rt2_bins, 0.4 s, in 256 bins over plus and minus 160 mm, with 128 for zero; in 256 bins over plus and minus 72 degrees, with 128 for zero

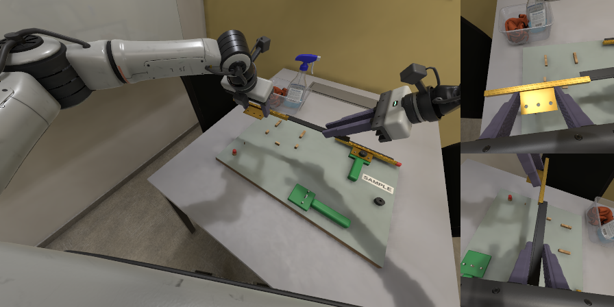R 552 -225 195, 38 54 -76, 90 -41 16, 21. L 626 -1 193, 52 -24 -82, -43 -90 -1, 69. Base. Camera 146 12 524, 63 10 -77, 16 -99 0

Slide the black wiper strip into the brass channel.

0 144 161 128 128 128 128 255 128 128 128 128 128 128 138 128 128 128
